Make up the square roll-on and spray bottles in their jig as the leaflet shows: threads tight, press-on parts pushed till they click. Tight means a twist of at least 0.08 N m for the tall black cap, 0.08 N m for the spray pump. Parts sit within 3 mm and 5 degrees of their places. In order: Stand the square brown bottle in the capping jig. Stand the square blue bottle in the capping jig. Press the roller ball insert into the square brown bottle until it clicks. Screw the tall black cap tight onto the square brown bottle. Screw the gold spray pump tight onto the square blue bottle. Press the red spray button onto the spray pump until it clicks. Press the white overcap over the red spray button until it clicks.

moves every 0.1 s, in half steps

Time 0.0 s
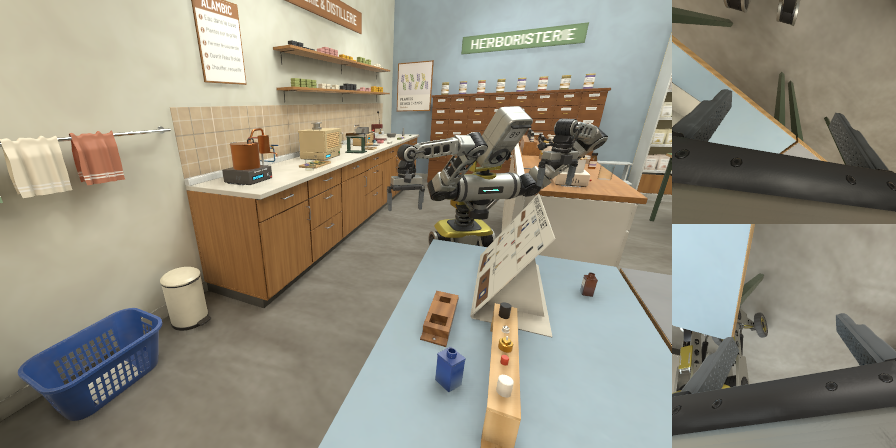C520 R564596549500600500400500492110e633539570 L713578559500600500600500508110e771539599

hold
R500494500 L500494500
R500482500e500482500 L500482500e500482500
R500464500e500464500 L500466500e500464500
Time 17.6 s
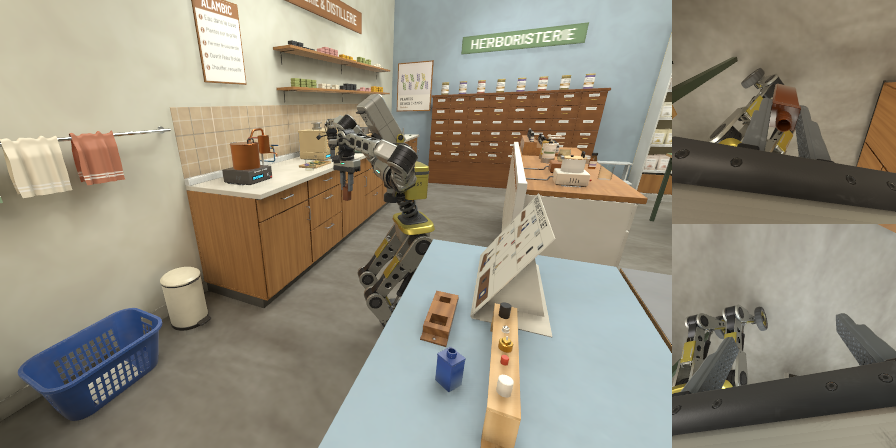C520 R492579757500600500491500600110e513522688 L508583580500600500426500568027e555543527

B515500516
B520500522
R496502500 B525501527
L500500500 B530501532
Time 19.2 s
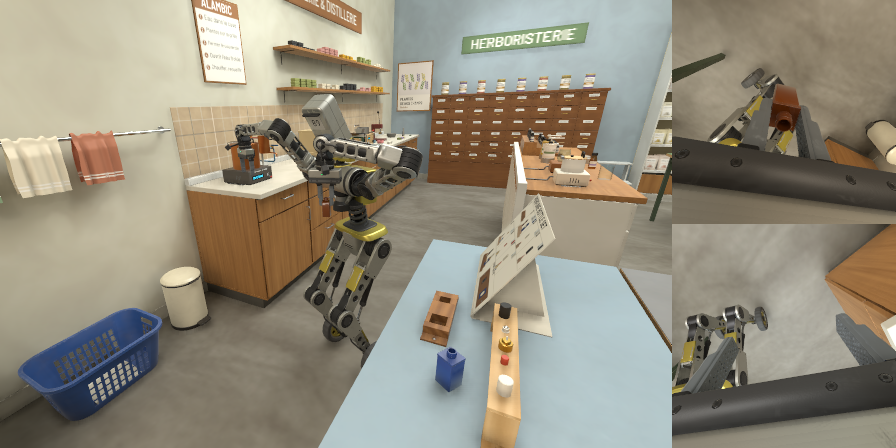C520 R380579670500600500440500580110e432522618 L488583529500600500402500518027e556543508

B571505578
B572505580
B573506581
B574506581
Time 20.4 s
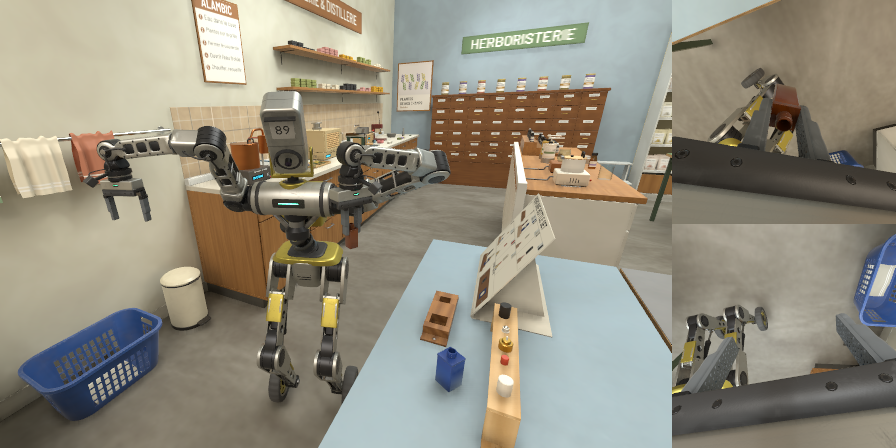C520 R334579483500600500401500516110e406522487 L510583456500600500416500445027e572544489

B565504572
B562504569
B559503566
B557503562
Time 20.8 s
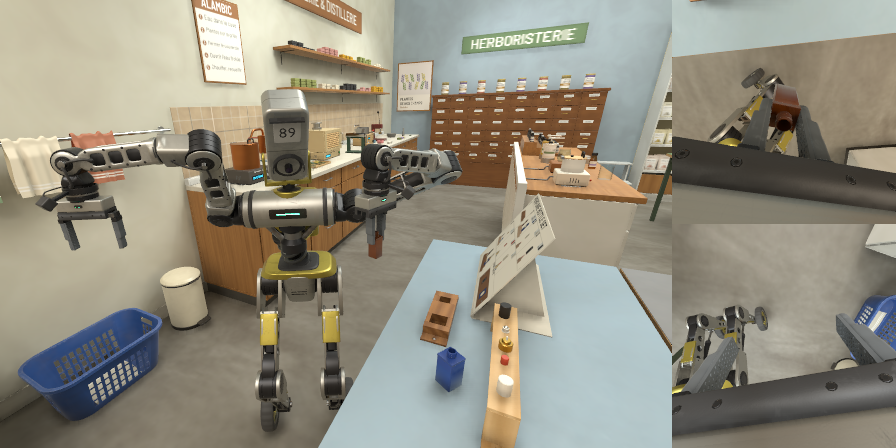C520 R348579430500600500400500495110e417522449 L525583441500600500430500429027e579544486

B554503559
R499500502 B550503555
L500500500 B545502551
B541501546
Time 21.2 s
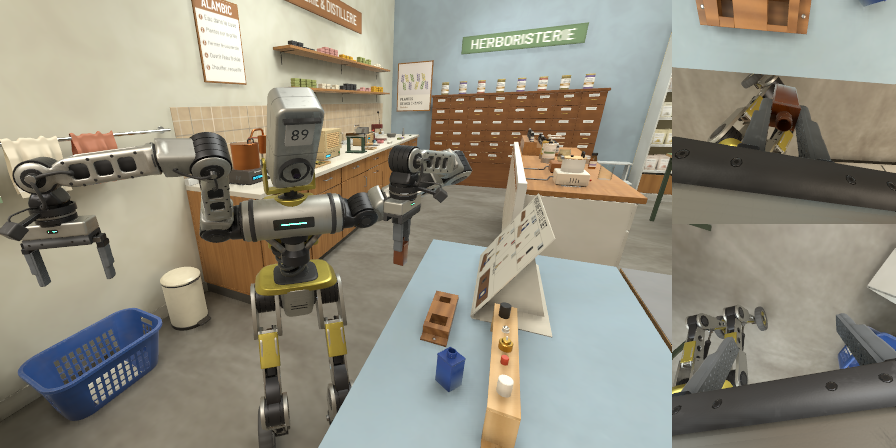C520 R366579391500600500402500478110e432522421 L539583431500600500443500418027e585544485

B538501541
B534501537
B529501532
B524501527
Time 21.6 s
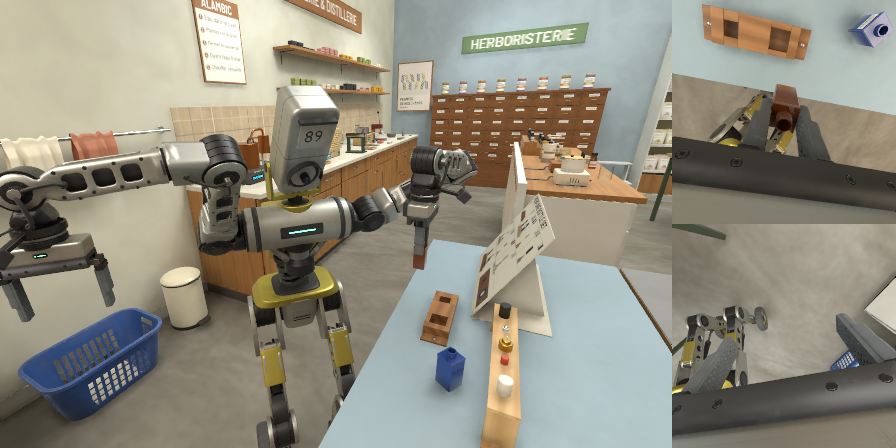C520 R383579366500600500406500467110e444522403 L550583426500600500453500412027e589543485

B519501521
R499500502 B515500516
R498500503 L498500499 B510500511
B505500506
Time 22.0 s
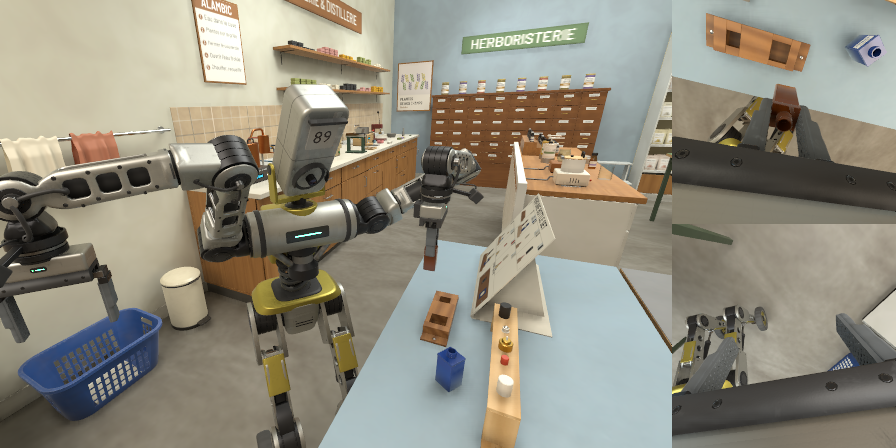C520 R391579355500600500407500462110e450522396 L554583424500600500458500409027e591543485

hold
hold
hold
hold
L502500501
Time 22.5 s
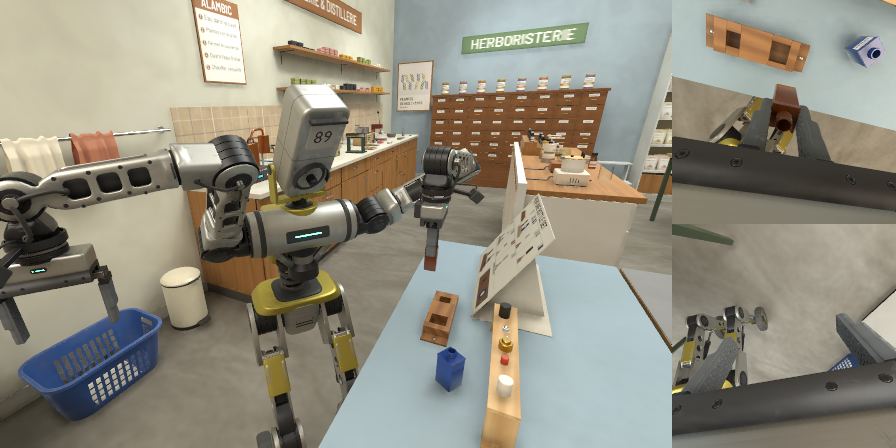C520 R391579355500600500408500462110e451522396 L555583424500600500458500409027e591543485

L508496510
L518498520500502500500
L531528533
L541562544500502500500
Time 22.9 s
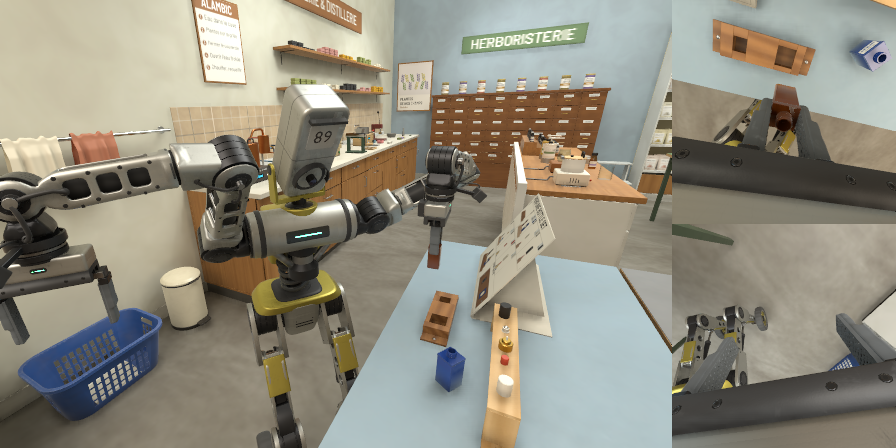C520 R391579355500600500408500462110e451522396 L559585428500600500457500410027e593549489

L544580548
L544584548501502498500
L540586543501504498500
L534586540
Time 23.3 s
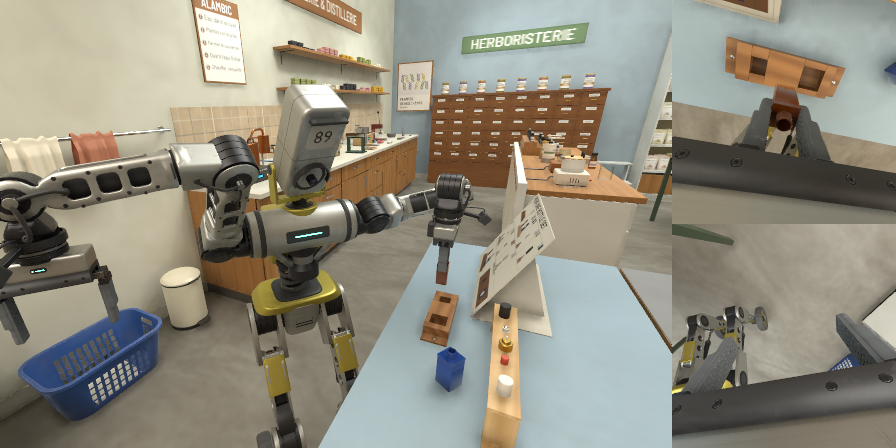C520 R391579355500600500408500462110e451522396 L568603438500600500455500411027e595571501

L526580530
L516566519
L508544507500502500500e490516520
L502524501
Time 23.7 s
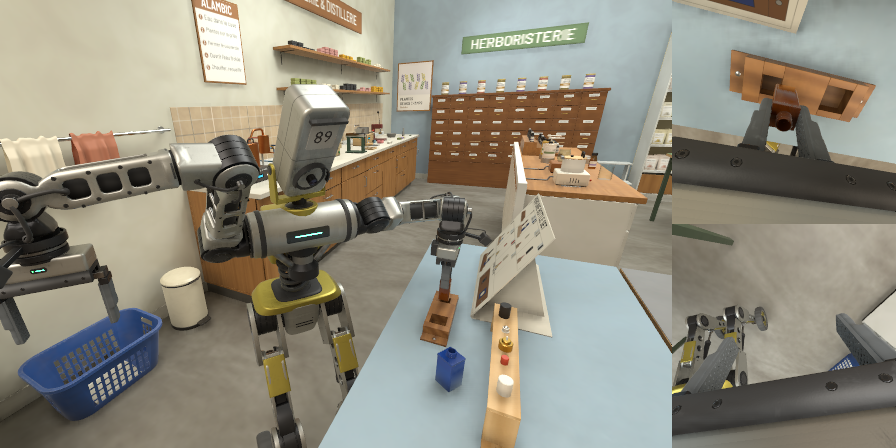C520 R391579355500600500408500462110e451522396 L572618443500600500454500411027e592582509

L500510500
L500502500500500500500
hold
hold
L506508509500498500500
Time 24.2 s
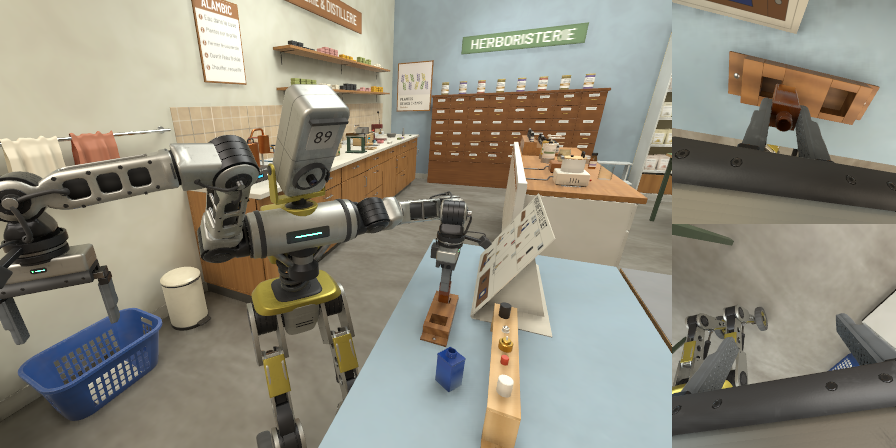C520 R391579355500600500408500462110e451522396 L572619443500600500454500411027e592582510

L510516518
L506524513
L502526504
L500532500
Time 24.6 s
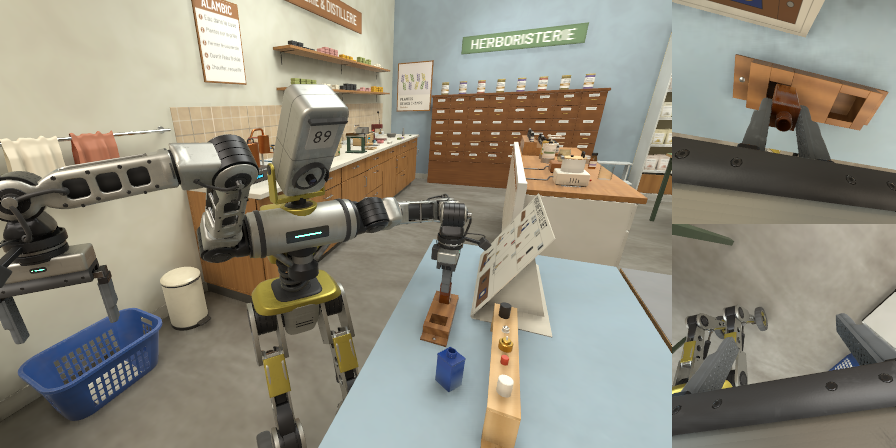C520 R391579355500600500408500462110e451522396 L573621445500600499455499411028e590585513

L500538500e496496507
L499538502
L500532504
hold
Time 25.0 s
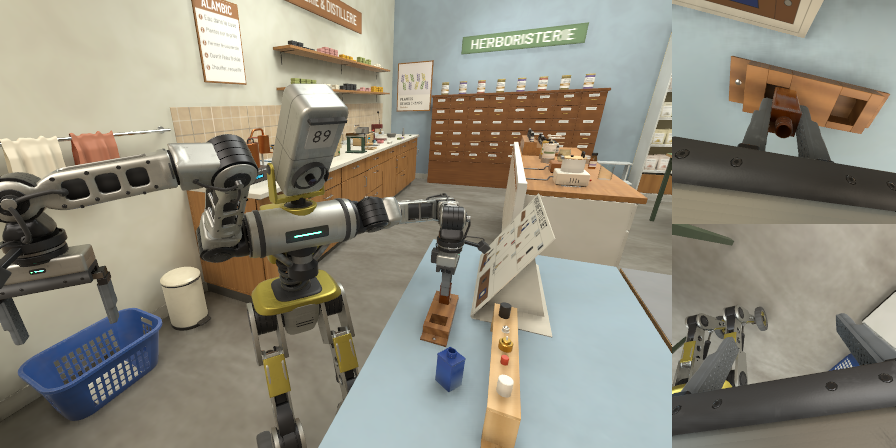C520 R391579355500600500408500462110e451521396 L573624445500600498455498411027e590585514

hold
L501510503
L500496504
L503490511
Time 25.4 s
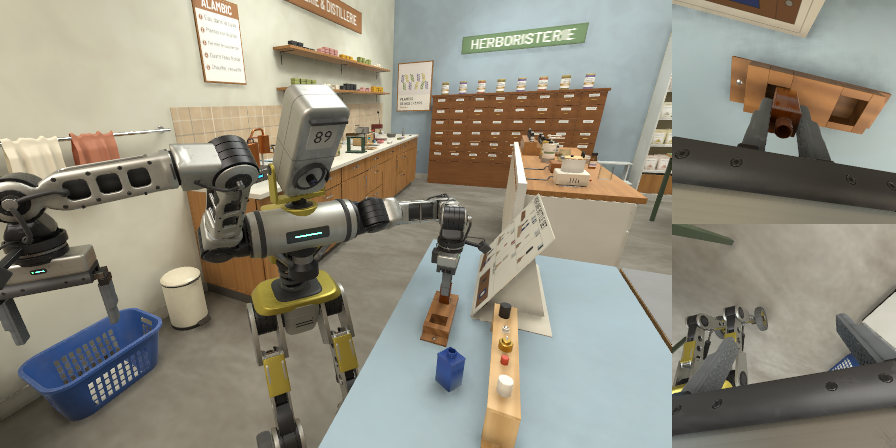C520 R391579355500600500408500462110e451522396 L574624445500600499455499411028e590585514

L503488514
hold
L502498501
hold
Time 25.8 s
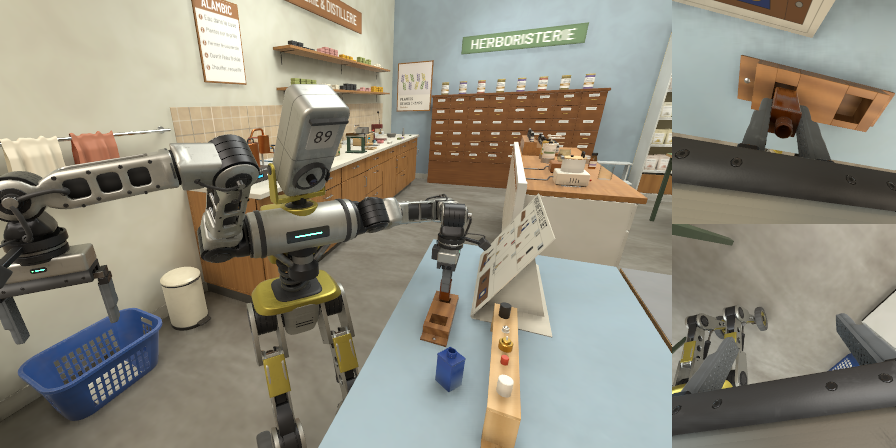C520 R391579355500600500408500462110e451522396 L574622447500600500455500411028e589586515

hold
L502504501
L503510499
L503520499
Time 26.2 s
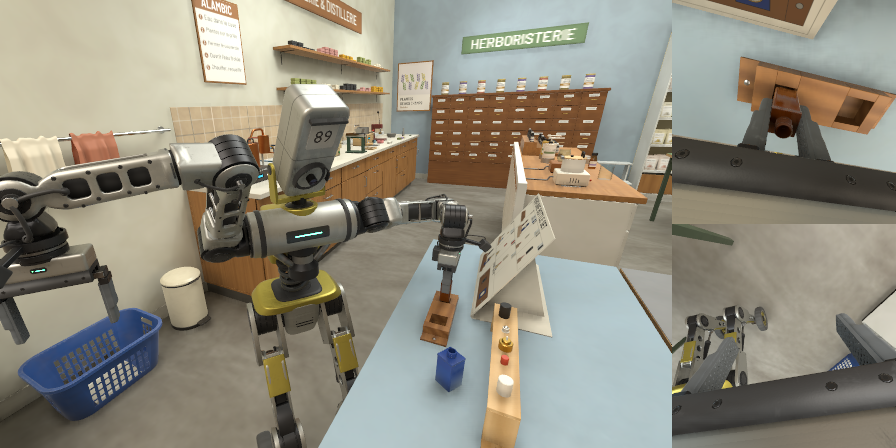C520 R391579355500600500408500462110e451522396 L575624447500600500455500411028e589586515

L500526500
L498526499
L500520500
L500514500
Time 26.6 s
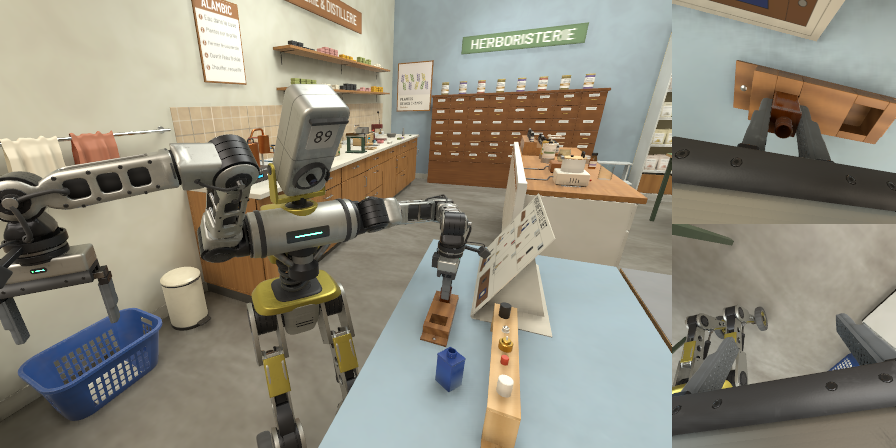C520 R391579355500600500408500462110e451522396 L575629447500600500455500411028e588586517

L500510500
hold
hold
hold
L500504500500500500523
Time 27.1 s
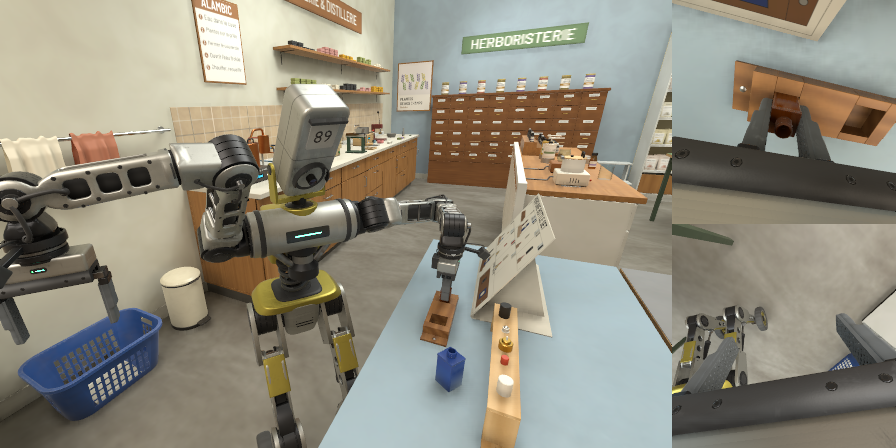C520 R391579355500600500408500462110e451522396 L575629447500600500455500411028e588586517

hold
hold
hold
hold
hold
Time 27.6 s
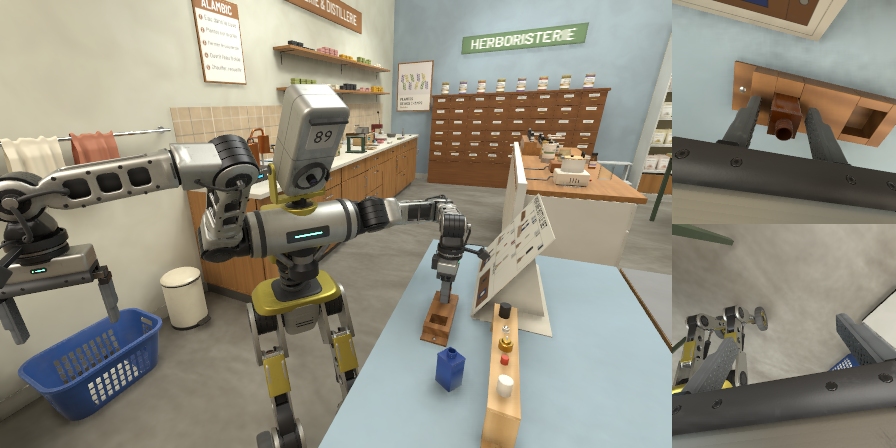C520 R391579355500600500408500462110e451522396 L575630447500600500455500411051e588586517

L501474498
L499450497
L495438485500498500500
L491438469500496500506
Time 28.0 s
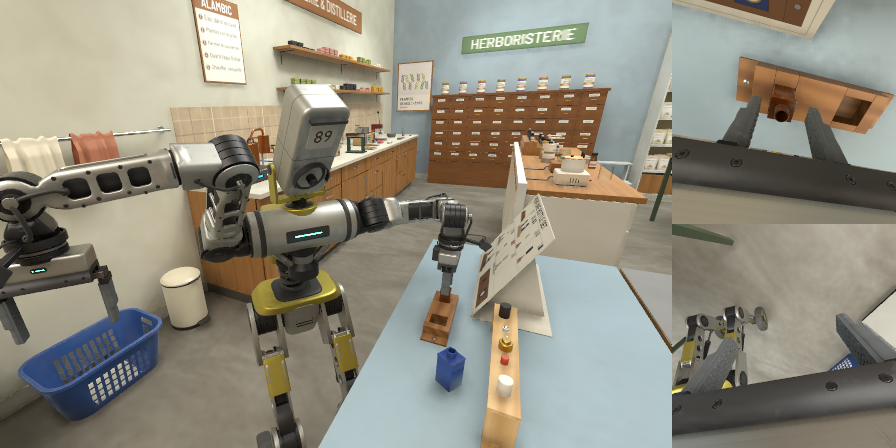C520 R391579355500600500408500462110e451522396 L574623446500600500455500411051e590584514

L483452439500494500500
L476472413500494500504
L472484399502494501500
L472486396500492500504e514422392
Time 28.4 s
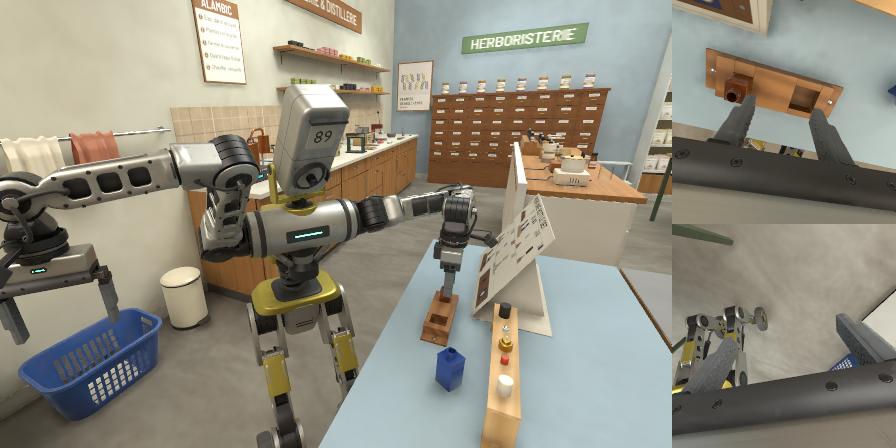C520 R391579355500600500408500462110e451522396 L569613429500600500459501409061e597569494

L471488398499492502500e500428392
L472488399499494502504
L473488397498494499500
L472488396498492499504
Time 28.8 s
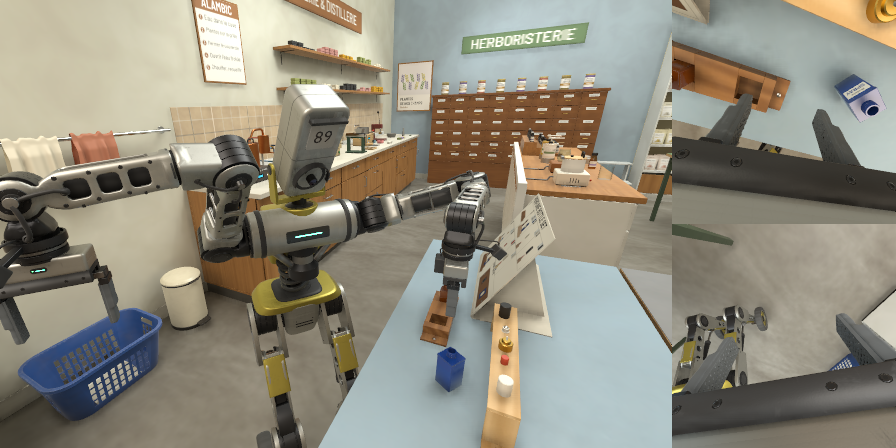C520 R391579355500600500408500462110e451522396 L563610406500600501464501407069e595556471

L472490396497492501500
L474492400499494502503e464476408
L477504414500494500500e465484423
L482514433498494499500e472496441
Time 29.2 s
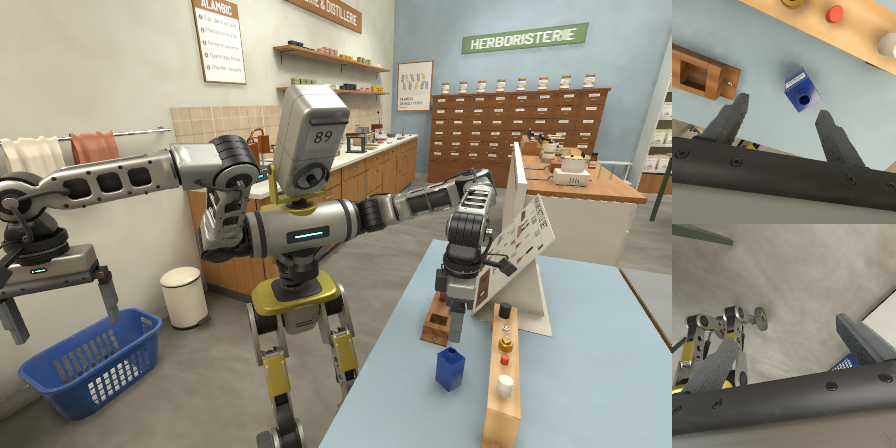C520 R391579355500600500408500462110e451522396 L557609386500600501469501405076e588550450

L492520463
L500518488
L503512499
hold
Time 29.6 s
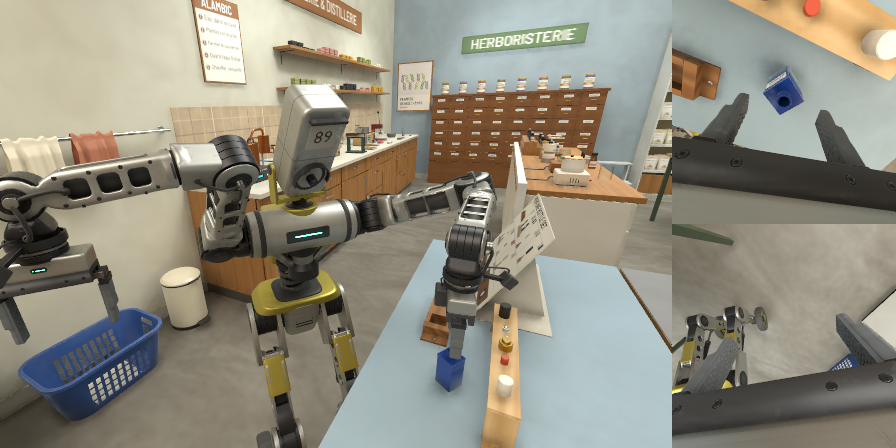C520 R391579355500600500408500462110e451522396 L556612381500600500471500404076e586551446

hold
hold
L499508502500534500496
L497514501500570500490
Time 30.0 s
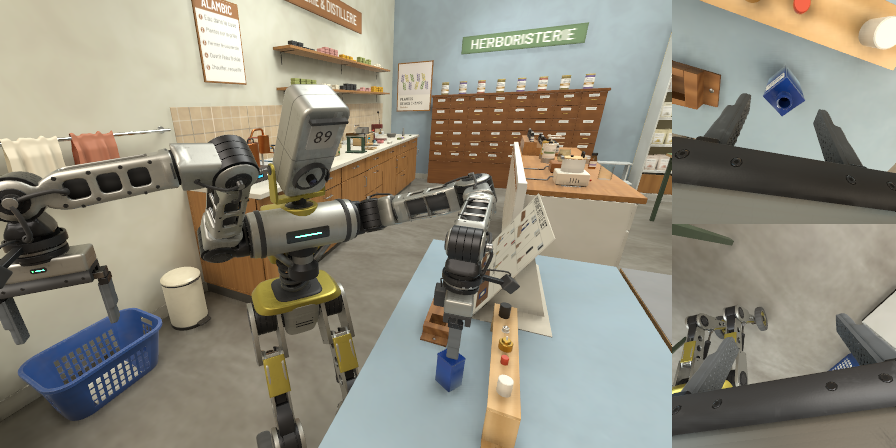C520 R391579355500600500408500462110e451522396 L556613381500600500454500411066e586552446

L497518501500586500500e504514498
L497520501500586500500e504514498
L500528500500566500500e504516498
L500538500500538500500e505518499
